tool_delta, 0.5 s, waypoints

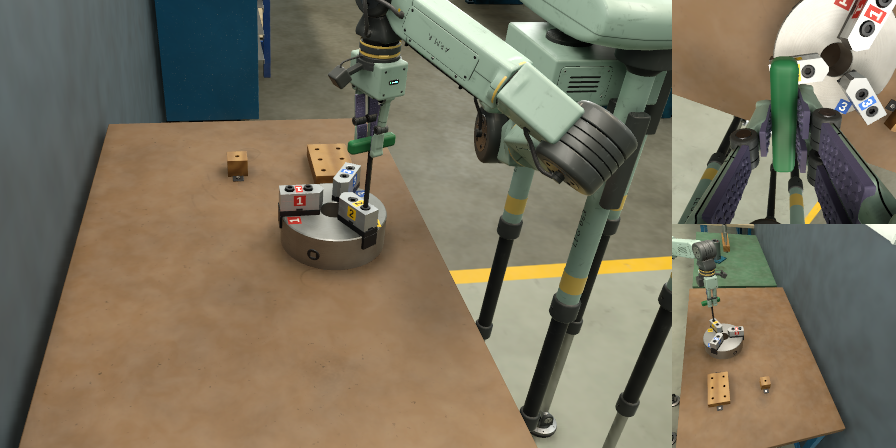R 84 482 969, 0 100 0, -53 0 85, 17. Base. Camera 1544, 3 55 83, 100 -5 0

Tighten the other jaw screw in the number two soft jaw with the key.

R501498501500500636483 B500500500
